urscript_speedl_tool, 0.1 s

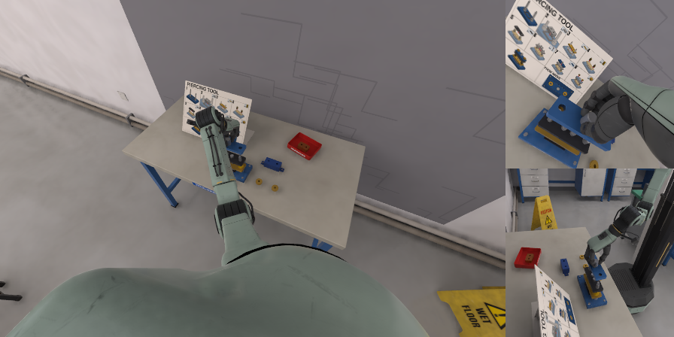R -115 691 660, 0 100 0, 42 0 91, 13, tips 19 39 148, 33 68 150, 8 73 150, -13 51 68. Base. Camera 1713, 0 81 59, 100 0 0

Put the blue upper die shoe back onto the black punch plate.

speedl(in_tool([-0.001, -0.002, 0.021, 0.00, 0.00, 0.00]), a=5)
rq_move(254)
set_thumb([0.000, 0.000, 0.000])
set_index([0.000, 0.000, 0.000])
set_middle([0.000, 0.000, 0.000])
set_ring([0.000, 0.000, 0.000])
set_base([0.000, 0.000, 0.00])
